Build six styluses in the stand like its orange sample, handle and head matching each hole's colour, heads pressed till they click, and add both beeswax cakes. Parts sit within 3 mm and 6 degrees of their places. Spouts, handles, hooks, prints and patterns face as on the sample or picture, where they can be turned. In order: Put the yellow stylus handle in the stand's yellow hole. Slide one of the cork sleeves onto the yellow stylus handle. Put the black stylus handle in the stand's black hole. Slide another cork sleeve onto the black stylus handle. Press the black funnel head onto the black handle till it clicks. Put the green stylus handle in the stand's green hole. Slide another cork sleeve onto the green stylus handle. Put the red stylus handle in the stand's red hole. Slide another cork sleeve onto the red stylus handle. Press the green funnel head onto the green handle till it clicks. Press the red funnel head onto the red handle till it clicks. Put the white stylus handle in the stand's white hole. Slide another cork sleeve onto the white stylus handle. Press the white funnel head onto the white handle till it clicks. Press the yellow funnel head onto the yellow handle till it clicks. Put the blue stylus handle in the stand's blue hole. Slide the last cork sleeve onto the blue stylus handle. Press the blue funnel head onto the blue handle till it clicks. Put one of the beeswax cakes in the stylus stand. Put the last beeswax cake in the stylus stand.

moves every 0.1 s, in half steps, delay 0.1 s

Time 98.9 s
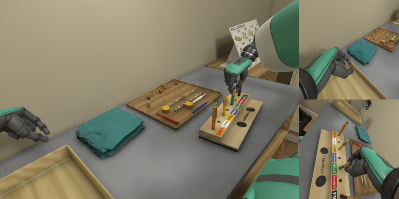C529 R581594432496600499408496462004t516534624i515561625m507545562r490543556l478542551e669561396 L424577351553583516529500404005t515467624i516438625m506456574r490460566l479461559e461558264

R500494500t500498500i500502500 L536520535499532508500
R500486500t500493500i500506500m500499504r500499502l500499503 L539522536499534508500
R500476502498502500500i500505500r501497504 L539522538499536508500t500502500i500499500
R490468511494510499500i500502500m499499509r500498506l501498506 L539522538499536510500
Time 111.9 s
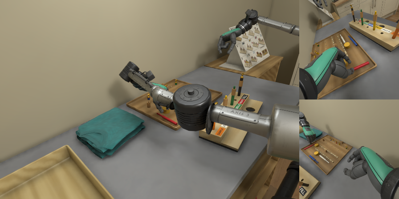C529 R594573506474582449411500546013t515527624i516567625m506543574r490540566l479539560e681555459 L506609426520595476423501436009t515470624i516436626m506456574r490460566l479461560e521565356

hold
hold
hold
L501512499
L501526499
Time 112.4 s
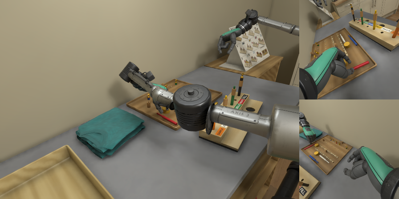C529 R594573506474582449411500546013t515527624i516567625m506543574r490540566l479539560e681555459 L505609426520595476423500436009t515470624i516436626m506456574r490460566l479461560e521565356

L501532499
L501528499
L501522499
L500516500
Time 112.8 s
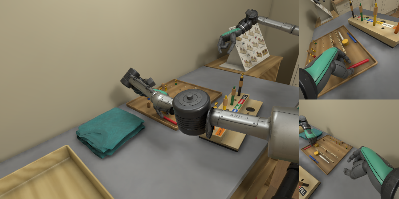C529 R594573506474582449411500546013t515527624i516567625m506543574r490540566l479539560e681555459 L506616426520595476423500436009t515470624i516436626m506456574r490460566l479461560e521569356

L500508500
hold
hold
Lt500497500i500504500
Lt500495500i500506500
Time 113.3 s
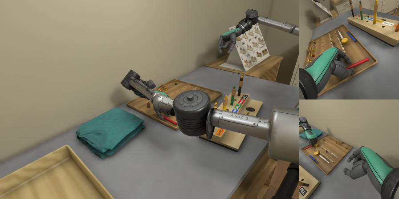C529 R594573506474582449411500546013t515527624i516567625m506543574r490540566l479539560e681555459 L506617426520595476423500436008t515470624i516437626m506456574r490460566l479461560e521569356

L499502499t500495500i500506500
Lt500494500i501506500
Lt500494500i501506500
Lt499496499i500502499
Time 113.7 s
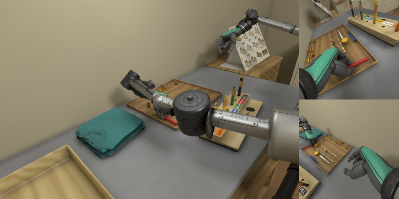C529 R594573506474582449411500546013t515527624i516567625m506543574r490540566l479539560e681555459 L505617426520595476423500436003t515467625i516442626m506456574r490460566l479461560e521569356

Lt500494498i501506498
Lt500490496i501509496m500500497r500500497l501500497
hold
Lt500489497i501510497m500500497r500500497
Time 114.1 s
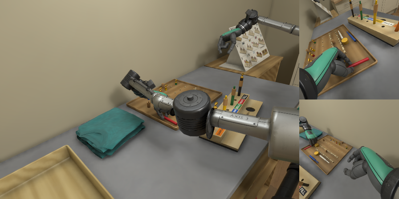C529 R594573506474582449411500546013t515527624i516567625m506543574r490540566l479539560e681555459 L506617426520595476423500436001t516466625i516444626m506456574r490460565l479461559e521569356

Lt500490497m500500497r500500497l501500497
Lm500500497
Lm500500497r500500497
Lm500500497r500500497l500500498
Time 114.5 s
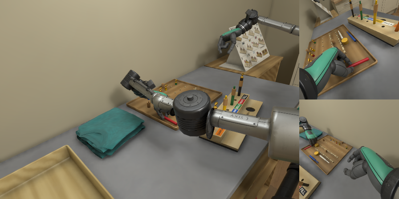C529 R594573506474582449411500546013t515527624i516567625m506543574r490540566l479539560e681555459 L506617426520595476423500436000t516465625i516444626m506456569r490460561l479461555e521569356

L500500500
L501490499m500500497r500499497l500499498
L503476494
L507458487t501493498i501507497m500500497
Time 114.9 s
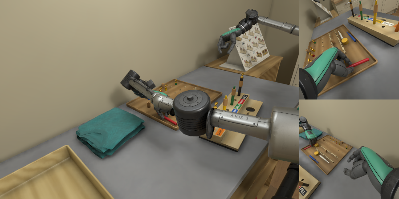C529 R594573506474582449411500546013t515527624i516567625m506543574r490540566l479539560e681555459 L506616426520595476423500436000t515465624i516444626m506456566r490459558l479460553e520569355

L513444482t501494499i501505498m500499500r500499500l500499500e473478460
L522428474m500500501r500499501l500499501
L532416470m500500503r500499502l500500502
L554418479
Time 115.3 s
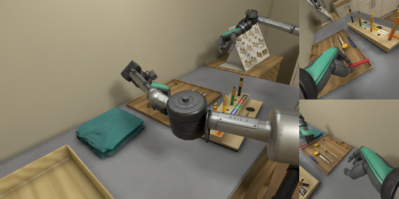C529 R594573506474582449411500546013t515527624i516567625m506543574r490540566l479539560e681555459 L508605422520595477423500436001t515466625i516444626m506455565r490458558l479459552e515565347

L575426495500500500500
L589442509501500501500t501493498i501508498
L593452519506498506500i501507498m500500499e497482491
L587464519515496513500t501495498i501506498m500501500e493482481
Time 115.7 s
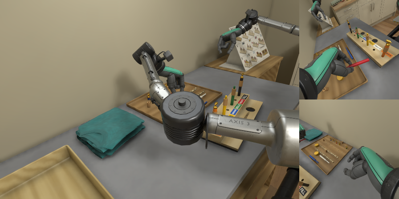C529 R594573506474582449411500546013t515527624i516567625m506543574r490540566l479539560e681555459 L526588421518596478423500436001t515465625i516444626m506456567r490458559l479460554e512560340

L576472516524496519500t501494498i501507498e491484473
L568476513529496522500t501492498
L563476511529494525500i501508498m500499499r500500499l500500499
L563476511529494525500t501494498i501505498
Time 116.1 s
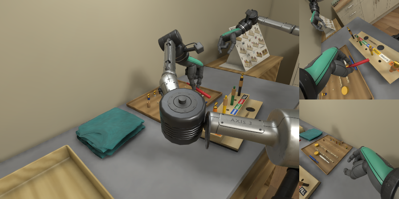C529 R594573506474582449411500546013t515527624i516567625m506543574r490540566l479539560e680555459 L541582426503600495425499433000t515465625i516444626m506457567r490458559l479460554e510557334

L565478513528494523500i501506498m500499500r499500500l501500500
L565478513526496525500m500500501
L565480513526496525500r500501501
L565480513528494526500e508466509
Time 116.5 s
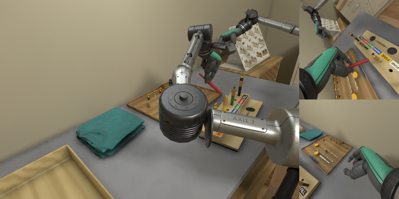C529 R594573506474582449411500546013t515527624i516567625m506543574r490540566l479539560e681555459 L553578429487598513428499431001t515466624i516444626m507455567r490458559l479460554e510554334

L565480513528494526500e511462514
L563478511528496526500e516462523
L563482511525496526500e520466533
L563480514525494526500e526460539
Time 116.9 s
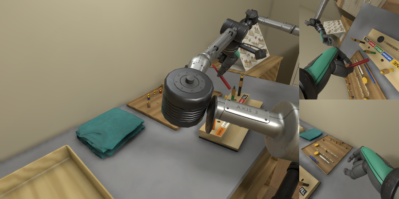C529 R594573506474582449411500546013t515527624i516567625m506543574r490540566l479539560e681555459 L568572433465588533431500427001t515465624i516444626m507456567r490459560l479460554e514544339

L563488514525494526500
L565492516526496527500
L565504516525496529500
L556526513525494529500
